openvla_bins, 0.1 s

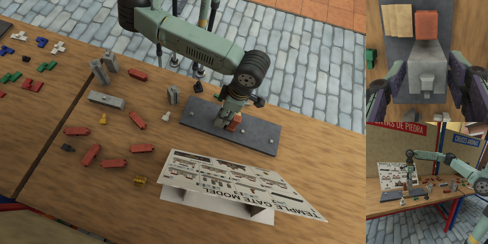R 153 -35 688, -5 37 93, -34 87 -36, 53. Base. Camera 761, 5 -36 -93

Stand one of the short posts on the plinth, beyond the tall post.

128 125 122 128 128 128 112 128 128 128
